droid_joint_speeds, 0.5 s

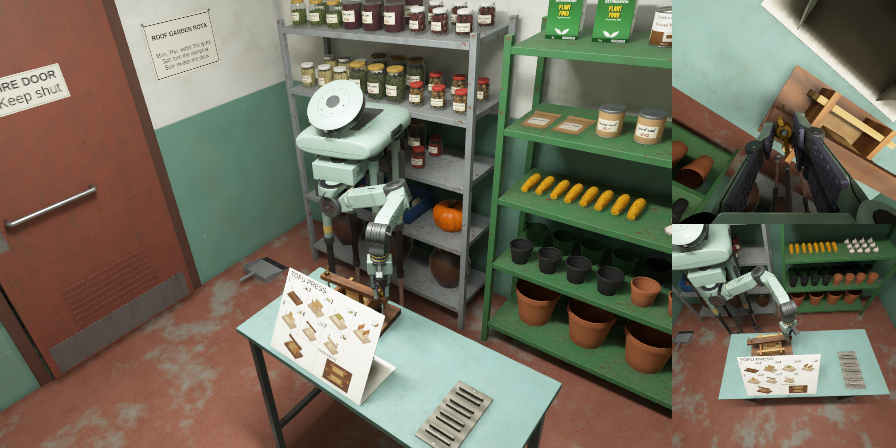R joints -85 112 89 76 68 96 -16, 637 412 964, 0 0 -100, 41 -91 0, 23. Torso joints 607. Base. Camera 1846 1038 2105, -71 -46 -53, -49 87 -10

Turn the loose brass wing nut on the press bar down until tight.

[0.00, 0.00, 0.00, 0.00, 0.00, 0.00, -0.01, 1.00, 0.000, 0.000, 0.000, 0.000]
